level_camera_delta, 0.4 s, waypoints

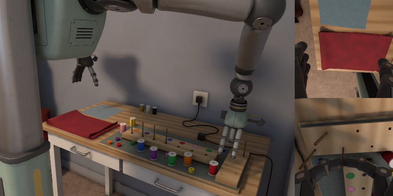R 341 422 823, 0 100 0, -52 0 -86, 1, tips 0 -12 130, 23 102 129, 0 7 132, -23 103 129. L -326 288 1270, 0 100 0, 85 0 -53, 126, tips 0 76 145, 23 -74 147, 0 -74 147, -23 -74 147. Base. Camera 501, 1 28 96, 100 -3 0

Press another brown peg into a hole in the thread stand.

R496459501500500500499t500518485i500491507m500471474r500491507 L500500500 B500500500
